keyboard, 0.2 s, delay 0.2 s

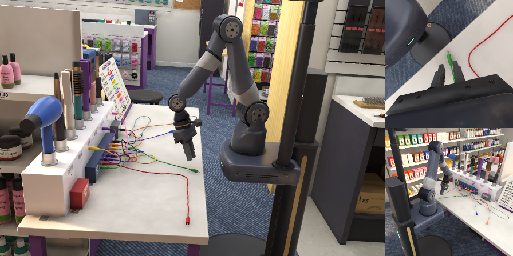R 36 597 1286, 31 94 -15, -42 -1 -91, 22. Base. Camera 661, 2 35 94, 100 -7 0

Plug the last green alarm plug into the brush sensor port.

> d7 f19 s4 i1 e2
